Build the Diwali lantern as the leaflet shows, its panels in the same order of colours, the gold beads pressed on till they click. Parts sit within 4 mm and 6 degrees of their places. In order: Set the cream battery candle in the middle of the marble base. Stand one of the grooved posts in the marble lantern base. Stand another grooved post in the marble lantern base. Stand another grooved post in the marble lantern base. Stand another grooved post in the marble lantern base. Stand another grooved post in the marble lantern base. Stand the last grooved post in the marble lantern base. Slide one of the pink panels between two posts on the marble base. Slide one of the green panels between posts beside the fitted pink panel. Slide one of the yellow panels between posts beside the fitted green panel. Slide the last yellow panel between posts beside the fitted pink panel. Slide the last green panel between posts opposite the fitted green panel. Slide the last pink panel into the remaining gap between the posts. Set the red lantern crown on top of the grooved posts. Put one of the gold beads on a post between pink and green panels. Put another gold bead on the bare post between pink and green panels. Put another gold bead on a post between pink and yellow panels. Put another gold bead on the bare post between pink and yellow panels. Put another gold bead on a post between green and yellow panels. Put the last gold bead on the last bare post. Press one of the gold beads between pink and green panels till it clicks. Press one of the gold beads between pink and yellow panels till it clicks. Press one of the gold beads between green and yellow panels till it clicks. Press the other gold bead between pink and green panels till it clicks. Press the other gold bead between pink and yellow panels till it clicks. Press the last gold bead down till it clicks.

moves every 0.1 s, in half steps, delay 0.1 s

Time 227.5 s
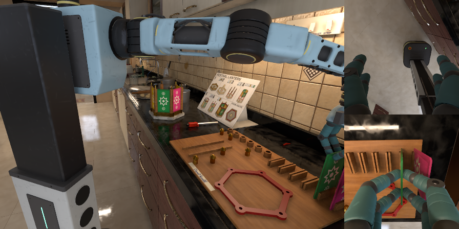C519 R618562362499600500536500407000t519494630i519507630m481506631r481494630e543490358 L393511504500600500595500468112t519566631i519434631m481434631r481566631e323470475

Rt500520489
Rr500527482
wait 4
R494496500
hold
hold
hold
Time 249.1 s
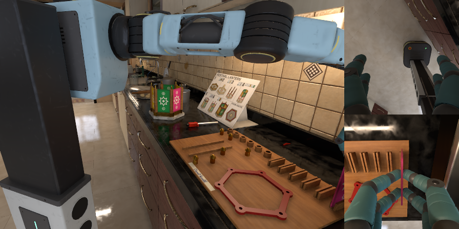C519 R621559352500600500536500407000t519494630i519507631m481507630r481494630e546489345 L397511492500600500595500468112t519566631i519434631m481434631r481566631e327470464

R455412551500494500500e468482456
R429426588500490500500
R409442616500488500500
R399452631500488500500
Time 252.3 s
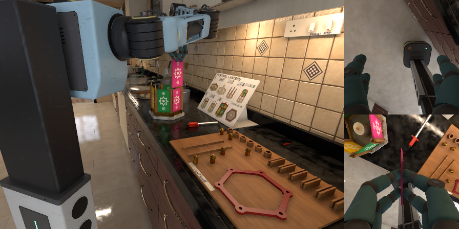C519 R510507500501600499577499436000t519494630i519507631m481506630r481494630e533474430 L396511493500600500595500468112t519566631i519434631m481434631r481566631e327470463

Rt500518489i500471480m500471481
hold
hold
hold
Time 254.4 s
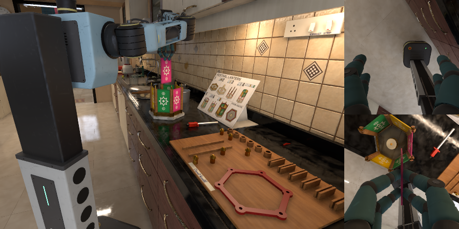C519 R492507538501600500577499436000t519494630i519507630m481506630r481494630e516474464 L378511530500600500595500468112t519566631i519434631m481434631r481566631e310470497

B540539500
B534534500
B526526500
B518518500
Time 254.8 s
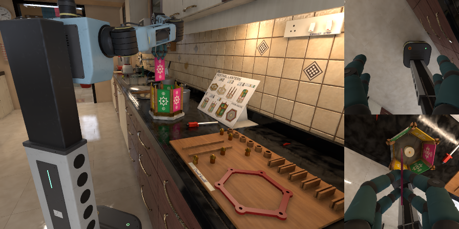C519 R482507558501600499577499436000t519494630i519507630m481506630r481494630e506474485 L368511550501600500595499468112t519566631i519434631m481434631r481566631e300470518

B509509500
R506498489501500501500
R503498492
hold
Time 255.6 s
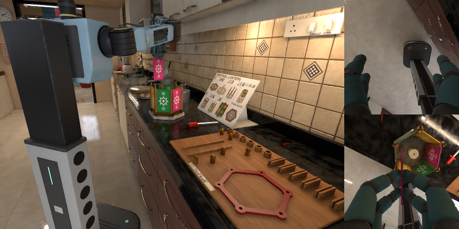C519 R480507562500600500577500436000t519494630i519507630m481506630r481494630e502474492 L366511554500600500595500468112t519566631i519434631m481434631r481566631e297470525

hold
hold
hold
hold
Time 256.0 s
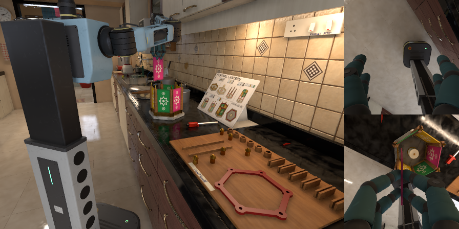C519 R480507562500600500577500436000t519494630i519507630m481506630r481494630e502474492 L366511554500600500595500468112t519566631i519434631m481434631r481566631e297470524

R493504507
R486508514500498500500
R480512519t500518490m500471480
R477516519
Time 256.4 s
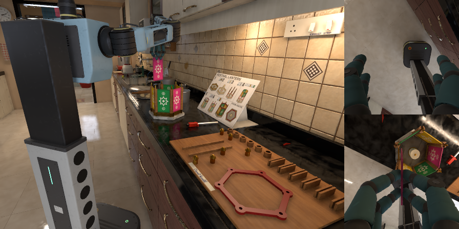C519 R479508563500600500577500437000t519494630i519507630m481506630r481494630e502474492 L366511554500600500595500468112t519566631i519434631m481434631r481566631e297470525

R483524514500498500500
R490530507
R499534501
R501536499
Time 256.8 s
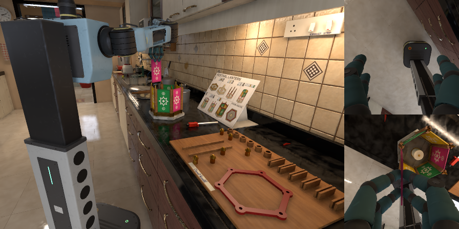C519 R477511566501600499578499437000t519494630i519507630m481506630r481494630e499475495 L366511554500600500595500468112t519566631i519434631m481434631r481566631e297470525

R501538496
R500538497
R500528497
hold
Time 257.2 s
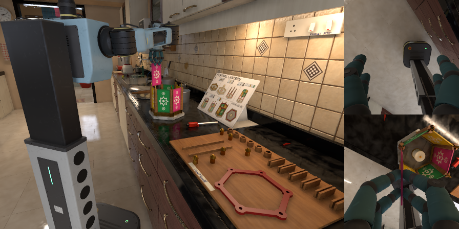C519 R477517566500600500578499438000t519494630i519507630m481506630r481494630e500478495 L366511554500600500595500468112t519566631i519434631m481434631r481566631e297470525

hold
hold
hold
R500528497
R500560497
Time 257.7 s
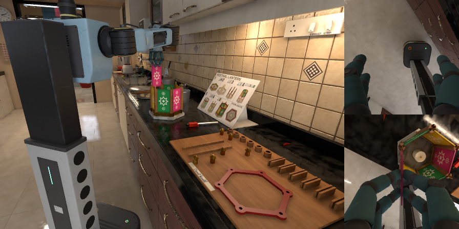C519 R477519566500600500578499438000t519494630i519507630m481506630r481494630e500479495 L366511554500600500595500468112t519566631i519434631m481434631r481566631e297470525

R500588497
R500604497
R500610497
R500610497
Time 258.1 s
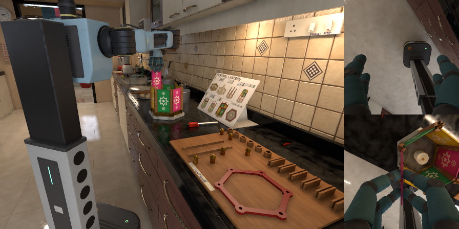C519 R477530566501600499578499438000t519494630i519507630m481506630r481494630e502484494 L366511554500600500595500468112t519566631i519434631m481434631r481566631e297470525

R501602496
R500590497
R500574497
R500558497
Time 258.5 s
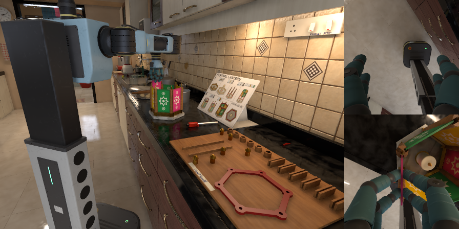C519 R477546566500600499578499438000t519494630i519507630m481506630r481494630e502491494 L366511554500600500595500468112t519566631i519434631m481434631r481566631e297470525

R500536497
hold
hold
R500502497
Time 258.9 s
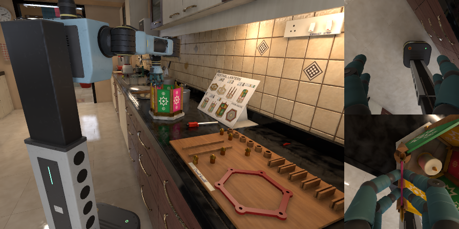C519 R477554566500600499578499438000t519494630i519507630m481506630r481494630e502494494 L366511554500600500595500468112t519566631i519434631m481434631r481566631e297470525

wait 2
Rt500509496i500484492m500484492r500514493
Rt500501500i500500501m500500501r500501500
Rt500498500i500502500m500502500r500498500
Rt500496500i500504500m500504500r500496500
Rt500496499i500504499m500504499r500496499
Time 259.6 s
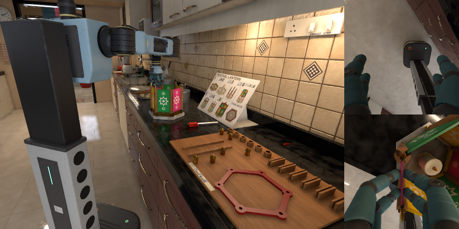C519 R477554566500600500578499438001t519492631i519509631m481509631r481491631e502494494 L366511554500600500595500468112t519566631i519434631m481434631r481566631e297470525

R500498497
Rt500497500i500502500r500497500
Rm500502501
R501484496t500498501i500501501r500498501
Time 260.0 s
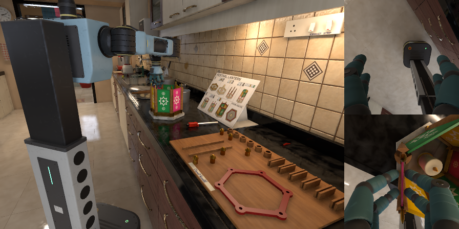C519 R477554566500600499578499438007t519488630i519512630m481512630r481488630e502494494 L366511554500600500595500468112t519566631i519434631m481434631r481566631e297470525

R501464496
R513442485500502500500t500493501i500507500m500507500r500493501
R533426465500506500500
R562426438500512500500
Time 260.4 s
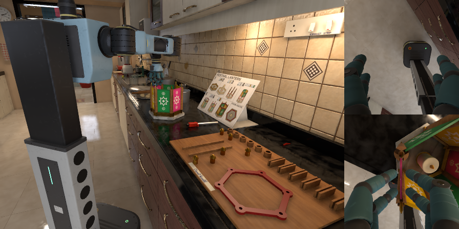C519 R477549565500600500578499437016t519483631i519516631m481516631r481484631e503492493 L366511554500600500595500468112t519566631i519434631m481434631r481566631e297470525

R591434410500518500500
R611446390499522501500
R624454378499526501500
R626464371499526501500
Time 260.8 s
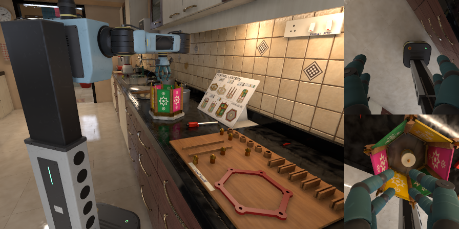C519 R490539553500600500572500430023t519480631i519520631m481520631r481480632e513488482 L366511554500600500595500468112t519566631i519434631m481434631r481566631e297470525

R621472364497526500500
R614482359497526500500
R607494352497526500500
R599508346497526500500
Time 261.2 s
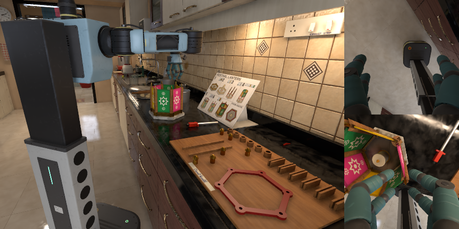C519 R509534533500600500562500421023t519480631i519520631m481520631r481480632e523488460 L366511554500600500595500468112t519566631i519434631m481434631r481566631e297470525

R591522343499526499500
R581534339499526499500
R572544336499526501500
R567552336499526501500
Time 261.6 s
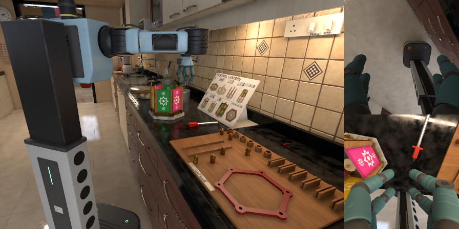C519 R523538509500600501550500414023t519480631i519520631m481520631r481480632e526488436 L366511554500600500595500468112t519566631i519434631m481434631r481566631e297470525

R561556336499526501500e449502352 Le501500501
R560558337497526500500e440502363
R558558338499526499500e432502374
R558558338499526499500e427500387
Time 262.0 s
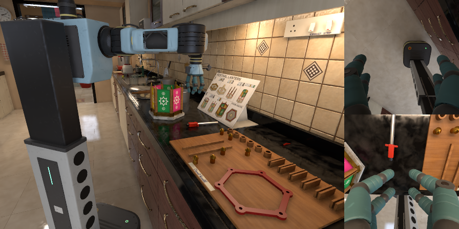C519 R533546484500600501538501407023t519480631i519520631m481520631r481480632e519488412 L366511554500600500595500468112t519566631i519434631m481434631r481566631e297470525

R558558338499526499500
R558556338500526500500
R557558337500526500500
R558556336499526499500e436494442
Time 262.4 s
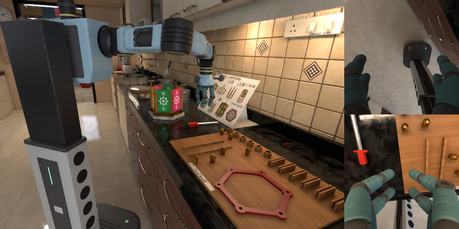C519 R543556460500600501525501403023t519480631i519520631m481520631r481480632e507488395 L366511554500600500595500468112t519566631i519434631m481434631r481566631e297470525

R560556337499526499500e443500452
R558556338499526499500e454508464
R558558338499526499500e465512472
R558558338499526499500e475514480
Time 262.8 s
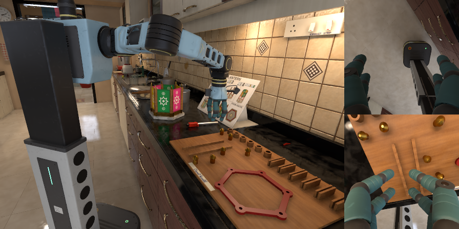C519 R552565435499600501511501401023t519480631i519520631m481520631r481480632e498488387 L366511554500600500595500468112t519566631i519434631m481434631r481566631e297471525

R560558337499526499500e485522490 Le500500500
R560558337499526499500e496526499
R560556340499526499500e507536507
R557554348499524499500
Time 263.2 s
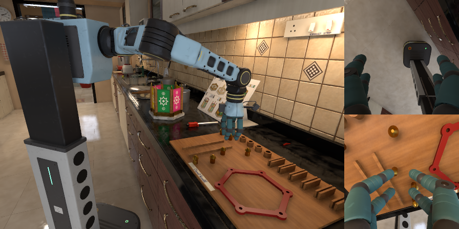C519 R560573413499600501499501400023t519480631i519520631m481520631r481480632e495491385 L366511554500600500595500468112t519566631i519434631m481434631r481566631e297470525

R549548367499522499500
R537536397497516497500
hold
R512506472
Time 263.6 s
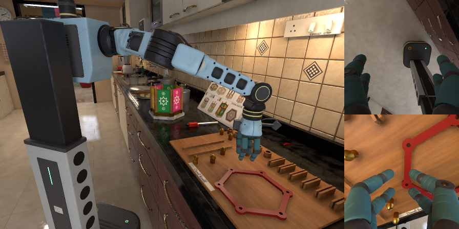C519 R568581390499600501486501401023t519480631i519520631m481520631r481480632e498497387 L367511553500600500595500468112t519566631i519434631m481434631r481566631e297470525

hold
hold
R500498500500500500500
hold
hold
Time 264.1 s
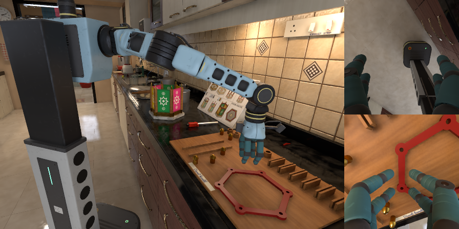C519 R570582388500600500485500401023t519480631i519520631m481520631r481480632e499497388 L366511554500600500595500468112t519566631i519434631m481434631r481566631e297470525

hold
R499520501
R499540501
R499556501
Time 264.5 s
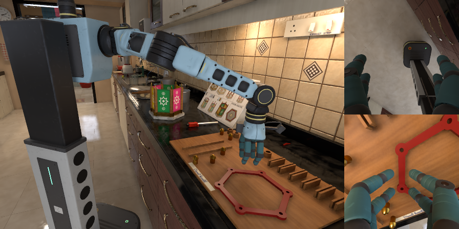C519 R570582388500600500485500401023t519480631i519520631m481520631r481480632e499498389 L366511553500600500595500468112t519566631i519434631m481434631r481566631e297470525

R499560499
R499554499
R499542499
R499526499
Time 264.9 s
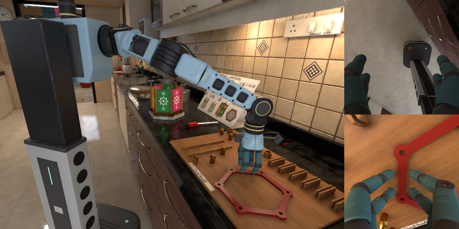C519 R570592388500600501485500401023t519480631i519520631m481520631r481480632e501502391 L367511554500600500595500468112t519566631i519434631m481434631r481566631e297470525

hold
R497504500
Rt500506500i500496500m500495500r500506500
hold
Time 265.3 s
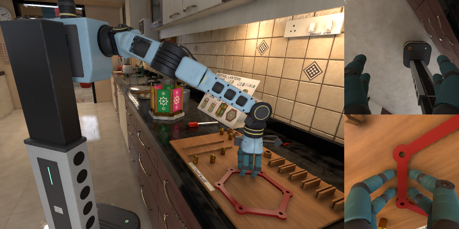C519 R570594388500600501485501401023t519481631i519520631m481520631r481481631e502504393 L366511554500600500595500468112t519566631i519434631m481434631r481566631e297470525

Rt500506500i500496500m500495500r500506500
Rt500506500i500496500m500495500r500506500
Rt500504500i500496500m500499500r500506500
Rt500502499i500499500m500498499r500503499
Rt500512494i500482492m500480491r500518491
Rt500523487i500466480m500465479r500533479
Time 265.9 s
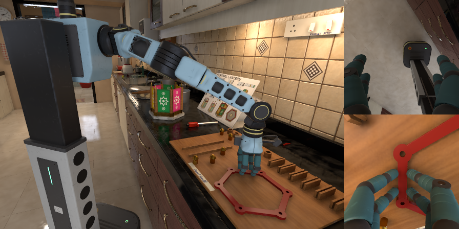C519 R570594389500600501485501401012t519487632i519516631m481516632r481487632e502504393 L366511554500600500595500468112t519566631i519434631m481434631r481566631e297470525

Rt500529481i500458469m500457468r500541468
R499502499t500527484i500460471m500459470r500539470
Rt500522486i500466475m500465474r500534474
Rt500522485i500465474m500464473r500534472
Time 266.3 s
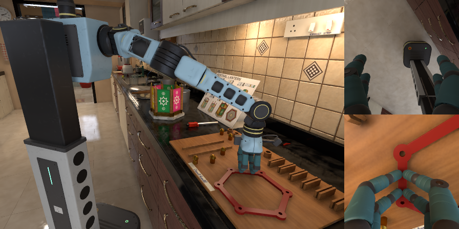C519 R569594388500600500485500401000t519493628i519509629m481509629r481493629e502504393 L366511554500600500595500468112t519566631i519434631m481434631r481566631e297470525

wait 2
R500488497
R500466500e488480484
R496432507e478464471
R488404522e471448464
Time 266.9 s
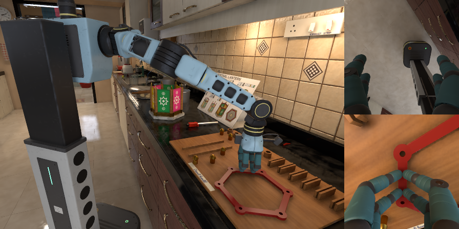C519 R570593388500600500485500401000t519494628i519509629m481509629r481494629e502503392 L366511554500600500595500468112t519566631i519434631m481434631r481566631e297470525

R472396560e467438463
R457402600e465434467
R447412632500500500500e468442473
R441420649e479454481
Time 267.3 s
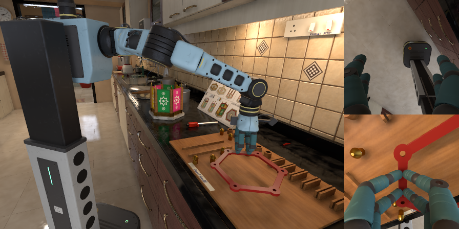C519 R566577398500600500485500401000t519494628i519510629m481509629r481494628e497495386 L366511553500600500595500468112t519566631i519434631m481434631r481566631e297470525

R438424654
R435424654
R433424656
R433426656e520480515
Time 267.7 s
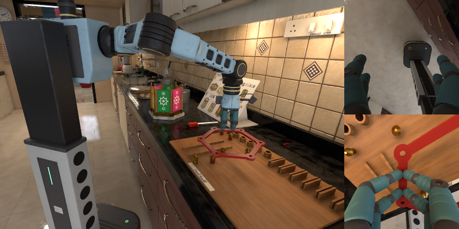C519 R557565421501600500485500401000t519494628i519510629m481510629r481494628e494488384 L367511554500600500595500468112t519566631i519434631m481434631r481566631e297470525

R433426656e534492523
R435426654e545496535
R435426657e554502542
R435432657
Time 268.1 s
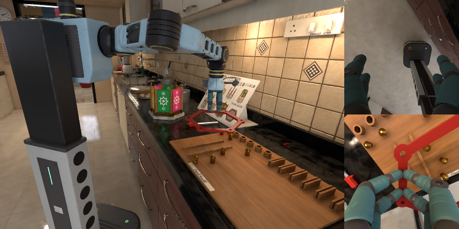C519 R548554445501600500485500401000t519494628i519510629m481510629r481494628e498485387 L366511554500600500595500468112t519566631i519434631m481434631r481566631e297470525

R433436659
R433442661
R433448661
R432456663
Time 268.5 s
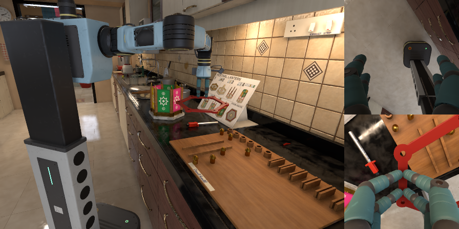C519 R538545470500600500485500401000t519494628i519510629m481510630r481494628e508485397 L366511554500600500595500468112t519566631i519434631m481434631r481566631e297470525

R430464664501502501500
R429470666
R429478666
R430484667
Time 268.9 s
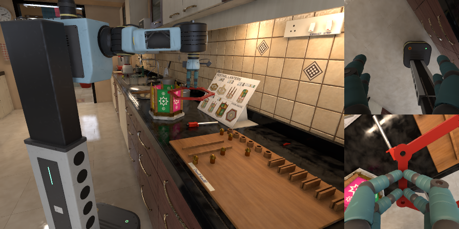C519 R530540492500600500484500401000t519494628i519510629m481510630r481494628e521487416 L366511554500600500595500468112t519566631i519434631m481434631r481566631e297470525

R430490667
R429494668e508512676
R430498667501500499500e490504677
R430498667
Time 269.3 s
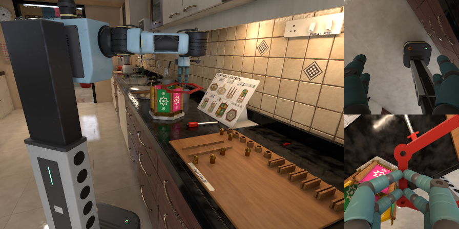C519 R518538521499600500484499401000t519494628i519510629m481510630r481494628e526490442 L366511554500600500595500468112t519566631i519434631m481434631r481566631e297470525

R430500667
R430500667
R430502667
R433500664
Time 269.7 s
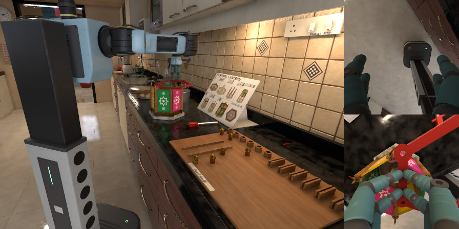C519 R509538544499600499484499401000t519494628i519510629m481510630r481494628e521490469 L366511554500600500595500468112t519566631i519434631m481434631r481566631e297470525

R441500649
R450500626
R466500583
R481498543
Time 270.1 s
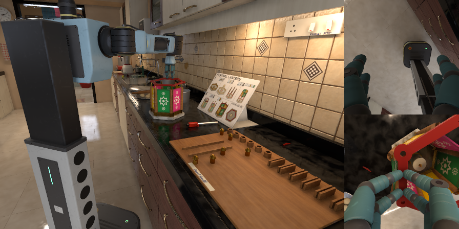C519 R499538570499600499484499401000t519494628i519510629m481510630r481494628e505489492 L366511554500600500595500468112t519566631i519434631m481434631r481566631e297470525

hold
hold
hold
hold
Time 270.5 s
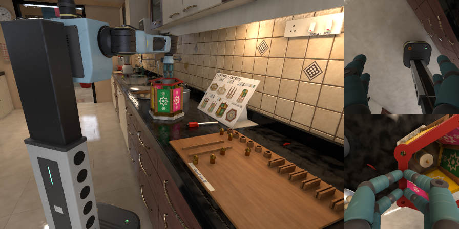C519 R497538574500600500484500401000t519494628i519510629m481510630r481494628e498489497 L366511554500600500595500468112t519566631i519434631m481434631r481566631e297470524

R504512501491500503500
R506524503483500505500
R504534501483500505500
R501536499
